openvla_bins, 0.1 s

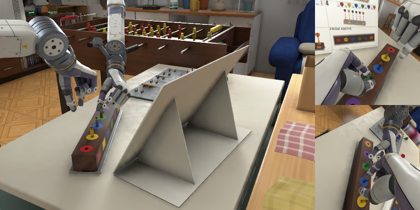R -215 -3 803, 0 92 39, 30 -38 88, 10, tips 15 29 124, 15 64 125, 6 43 74, -10 40 66, -22 39 60. L -167 10 906, -49 84 -23, -74 -27 61, 0, tips 15 -36 124, 16 -54 126, 7 -44 66, -10 -42 59, -22 -41 54. Base. Camera 448, 0 -92 -40

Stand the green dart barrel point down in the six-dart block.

128 128 128 128 128 128 25 128 128 128 128 128 128 128 128 128 128 128 128 128 128 128 128 131 129 128 129 128 0 128 128 128 128 128 128 128 128 128 128 128 128 128 128 128 128 128 128
